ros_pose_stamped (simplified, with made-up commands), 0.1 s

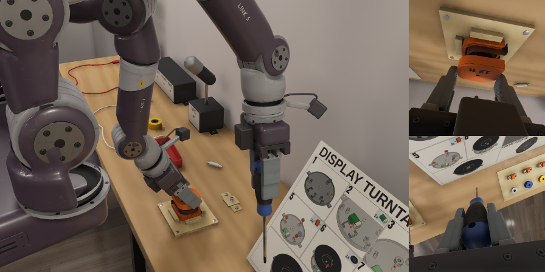R 366 -292 1120, -5 -19 -98, -33 -92 20, 33. L 383 -34 928, 58 -10 -81, 19 98 1, 60. Base. Camera -80 -723 1589, 51 69 -52, 81 -58 1
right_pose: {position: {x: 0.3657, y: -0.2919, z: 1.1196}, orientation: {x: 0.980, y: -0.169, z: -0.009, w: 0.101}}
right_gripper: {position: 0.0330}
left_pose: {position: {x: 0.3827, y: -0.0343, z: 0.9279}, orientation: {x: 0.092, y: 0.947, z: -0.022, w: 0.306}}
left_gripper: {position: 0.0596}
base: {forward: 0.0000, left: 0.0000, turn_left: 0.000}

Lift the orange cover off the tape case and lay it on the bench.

right_pose: {position: {x: 0.3655, y: -0.2918, z: 1.1199}, orientation: {x: 0.980, y: -0.169, z: -0.009, w: 0.101}}
right_gripper: {position: 0.0014}
left_pose: {position: {x: 0.3754, y: -0.0520, z: 0.9428}, orientation: {x: 0.092, y: 0.947, z: -0.022, w: 0.306}}
left_gripper: {position: 0.0556}
base: {forward: -0.0001, left: 0.0002, turn_left: 0.000}
